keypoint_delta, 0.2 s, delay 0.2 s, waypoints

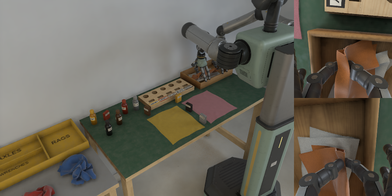R 498 1006 1838, 0 100 0, 57 0 -82, 0, tips 0 -7 143, 23 78 145, 0 5 148, -23 77 145. L 344 1004 1733, -1 100 1, -57 -1 82, 0, tips 0 12 146, 23 -89 140, 0 -5 147, -23 -78 145. Base. Camera 1083, -3 57 82, 100 6 0

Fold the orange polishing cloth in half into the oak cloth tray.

R511500492496500503496501503t500529481i500501500m500452458r500501500 L503500502500500502500500502t500465477i500499499m500547459r500500499 B500499499
